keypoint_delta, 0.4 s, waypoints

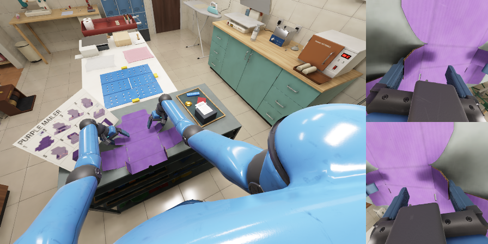R -187 761 537, -38 91 -17, 83 42 38, 87. L -397 770 440, 38 91 18, 82 -42 38, 90. Base. Camera 817, 0 80 60, 100 0 0

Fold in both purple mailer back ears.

R475495491538519516462481480 L535480515459521481541479519 B500500500
